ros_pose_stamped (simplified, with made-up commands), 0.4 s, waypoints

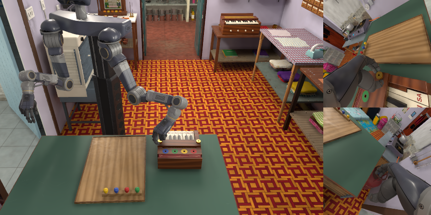R 439 -118 998, 0 0 -100, 86 50 0, 64, tips 15 7 125, 24 86 125, 6 86 125, -10 40 66, -22 39 59. L 267 604 942, 0 -1 -100, -88 47 -1, 28, tips 16 -26 125, 24 -68 126, 6 -69 126, -10 -43 56, -22 -42 50. Base. Camera 1244 1050 1890, -75 -34 -56, -41 91 0
right_pose: {position: {x: 0.4394, y: -0.1175, z: 0.9978}, orientation: {x: -0.499, y: -0.867, z: 0.000, w: 0.000}}
right_gripper: {position: 0.0638}
right_thumb: {thumb_x: 0.0152, thumb_y: 0.0073, thumb_z: 0.1245}
right_index: {index_x: 0.0237, index_y: 0.0861, index_z: 0.1255}
right_middle: {middle_x: 0.0065, middle_y: 0.0862, middle_z: 0.1254}
right_ring: {ring_x: -0.0100, ring_y: 0.0400, ring_z: 0.0657}
right_little: {little_x: -0.0217, little_y: 0.0394, little_z: 0.0593}
left_pose: {position: {x: 0.2669, y: 0.6038, z: 0.9418}, orientation: {x: 0.514, y: -0.858, z: 0.005, w: 0.002}}
left_gripper: {position: 0.0275}
left_thumb: {thumb_x: 0.0158, thumb_y: -0.0258, thumb_z: 0.1245}
left_index: {index_x: 0.0243, index_y: -0.0677, index_z: 0.1256}
left_middle: {middle_x: 0.0061, middle_y: -0.0689, middle_z: 0.1260}
left_ring: {ring_x: -0.0104, ring_y: -0.0426, ring_z: 0.0558}
left_little: {little_x: -0.0220, little_y: -0.0418, little_z: 0.0505}
base: {forward: 0.0000, left: 0.0000, turn_left: 0.000}

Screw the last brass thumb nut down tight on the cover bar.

right_pose: {position: {x: 0.4398, y: -0.1179, z: 0.9977}, orientation: {x: -0.499, y: -0.867, z: 0.000, w: 0.001}}
right_gripper: {position: 0.0640}
right_thumb: {thumb_x: 0.0152, thumb_y: 0.0076, thumb_z: 0.1245}
right_index: {index_x: 0.0237, index_y: 0.0860, index_z: 0.1255}
right_middle: {middle_x: 0.0064, middle_y: 0.0863, middle_z: 0.1254}
right_ring: {ring_x: -0.0101, ring_y: 0.0400, ring_z: 0.0654}
right_little: {little_x: -0.0214, little_y: 0.0395, little_z: 0.0593}
left_pose: {position: {x: 0.2677, y: 0.6019, z: 0.9408}, orientation: {x: 0.809, y: -0.588, z: 0.005, w: 0.004}}
left_gripper: {position: 0.0286}
left_thumb: {thumb_x: 0.0153, thumb_y: -0.0246, thumb_z: 0.1245}
left_index: {index_x: 0.0238, index_y: -0.0683, index_z: 0.1256}
left_middle: {middle_x: 0.0061, middle_y: -0.0690, middle_z: 0.1250}
left_ring: {ring_x: -0.0102, ring_y: -0.0402, ring_z: 0.0619}
left_little: {little_x: -0.0216, little_y: -0.0402, little_z: 0.0551}
base: {forward: 0.0000, left: -0.0001, turn_left: 0.000}
